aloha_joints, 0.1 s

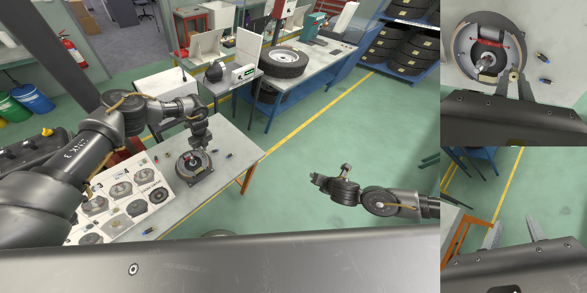R joints 33 78 -91 123 11 -60 -78, 389 -487 135, 58 -27 -77, -42 -91 0, 50. L joints 81 1 -113 61 -66 3 8, 575 67 136, -1 0 -100, 57 -82 -1, 19. Torso joints 899. Base. Camera 124 -5 785, 59 -3 -81, -5 -100 0
[1.421, 0.011, -1.969, 1.063, -1.154, 0.061, 0.136, 0.18, 0.579, 1.366, -1.597, 2.141, 0.188, -1.042, -1.358, 0.46, 0.899, 0.000, 0.000, 0.000]

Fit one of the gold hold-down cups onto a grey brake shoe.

[1.396, 0.003, -1.983, 1.030, -1.131, 0.053, 0.117, 0.08, 0.579, 1.367, -1.597, 2.139, 0.188, -1.040, -1.357, 0.46, 0.899, 0.000, 0.000, 0.000]
